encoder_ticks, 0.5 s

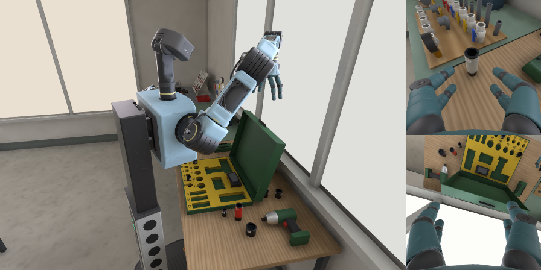R joints 143 9 -127 63 -34 97 130, 491 -74 533, 0 0 -100, 0 100 0, 112, tips 19 -66 131, 19 66 131, -19 66 131, -19 -66 131. L joints 61 80 -125 121 -13 -74 -132, 349 454 67, 59 54 -60, 67 -74 0, 64, tips 18 40 130, 19 -40 131, -19 -40 131, -19 40 131. Torso joints 777. Base. Camera -221 -790 812, 42 79 -45, 88 -48 -1
3672,2145,608,2759,1660,3155,3526,112,19,-66,131,19,66,131,-19,66,131,-19,-66,131,2738,2963,621,3425,1898,1202,541,64,18,40,130,19,-40,131,-19,-40,131,-19,40,131,777,0,0,2048

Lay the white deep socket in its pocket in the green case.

3672,2145,608,2759,1660,3156,3525,112,19,-66,131,19,66,131,-19,66,131,-19,-66,131,2721,2913,625,3314,1898,1258,584,44,18,28,131,19,-28,131,-19,-28,131,-19,28,131,777,0,0,2048
